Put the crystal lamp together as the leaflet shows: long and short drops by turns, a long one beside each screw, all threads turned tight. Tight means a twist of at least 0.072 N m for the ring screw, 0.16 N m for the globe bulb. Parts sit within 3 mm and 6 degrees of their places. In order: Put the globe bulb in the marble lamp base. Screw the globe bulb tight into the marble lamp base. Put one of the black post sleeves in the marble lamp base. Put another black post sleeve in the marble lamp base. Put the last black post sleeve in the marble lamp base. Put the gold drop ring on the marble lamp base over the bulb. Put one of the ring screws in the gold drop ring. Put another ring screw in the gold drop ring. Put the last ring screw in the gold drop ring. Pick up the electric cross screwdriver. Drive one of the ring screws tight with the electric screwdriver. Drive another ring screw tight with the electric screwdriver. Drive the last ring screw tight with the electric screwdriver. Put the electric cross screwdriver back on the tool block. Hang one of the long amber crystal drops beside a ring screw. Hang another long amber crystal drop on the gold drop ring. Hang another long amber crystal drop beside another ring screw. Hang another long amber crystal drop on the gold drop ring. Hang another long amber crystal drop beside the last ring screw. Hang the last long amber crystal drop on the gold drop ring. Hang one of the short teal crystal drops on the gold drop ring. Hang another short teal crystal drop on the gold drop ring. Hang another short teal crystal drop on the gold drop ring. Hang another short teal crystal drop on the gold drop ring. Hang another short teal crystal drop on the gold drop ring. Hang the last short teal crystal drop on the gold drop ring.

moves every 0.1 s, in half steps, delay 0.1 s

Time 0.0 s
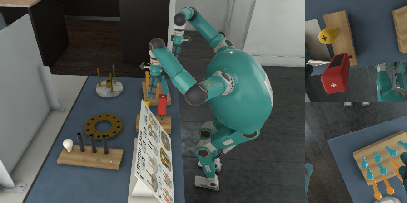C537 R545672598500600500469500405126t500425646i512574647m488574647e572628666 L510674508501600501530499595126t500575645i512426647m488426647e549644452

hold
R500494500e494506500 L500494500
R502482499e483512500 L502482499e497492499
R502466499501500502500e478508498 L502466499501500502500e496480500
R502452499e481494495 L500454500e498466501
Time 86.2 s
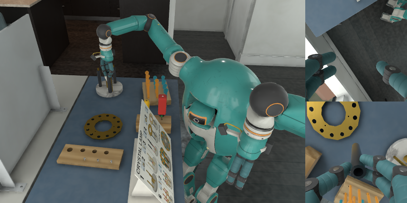C537 R446665537500600500444500583010t500486644i512513646m488513646e503615584 L561632347500600500559500581060t500539645i512462646m488462646e626608352

R496466614502508499500
R494466614502508499500
R496466614502508499500
R496468614502508499500e525500509
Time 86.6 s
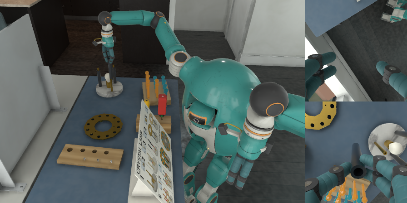C537 R445657563500600500449500586010t500486644i512513646m488513646e513612587 L561632347500600500559500581060t500539645i512462646m488462646e626608352

R496476607500508500500e518504508
R497510577501506502500
R499540546503504501500
R499532520
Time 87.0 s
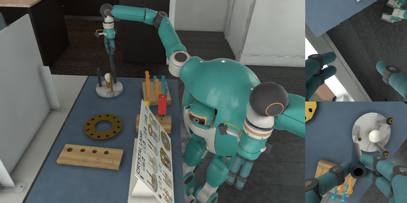C537 R445659580500600500453500589010t500486644i512513646m488513646e517613589 L561632347500600500559500581060t500539645i512462646m488462646e626608352

R500510504
hold
hold
hold
R488504492503500501500
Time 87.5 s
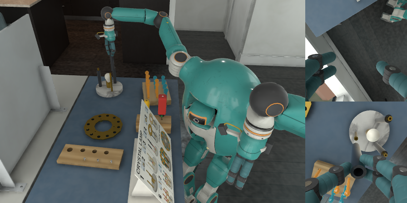C537 R445660581500600500454500589010t500486644i512513646m488513646e517613589 L561632347500600500559500581060t500539645i512462646m488462646e626608352

R477506486
R479510485504500500500
R485510491
R493506494501500502500
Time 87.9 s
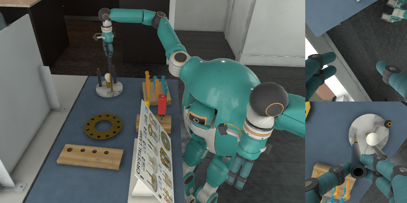C537 R441662578500600503454497589010t500486644i512513646m488513646e513613588 L561632347500600500559500581060t500539645i512462646m488462646e626608352

hold
hold
hold
R500500500
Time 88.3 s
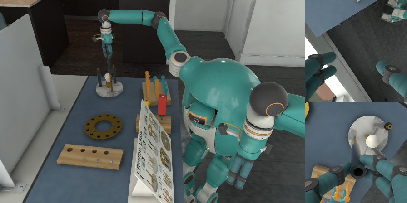C537 R440663578499600503454497589010t500486644i512513646m488513646e513613588 L561632347500600500559500581060t500539645i512462646m488462646e626608352

R499502503
R499504503
R500508500
R502510499
R500508500
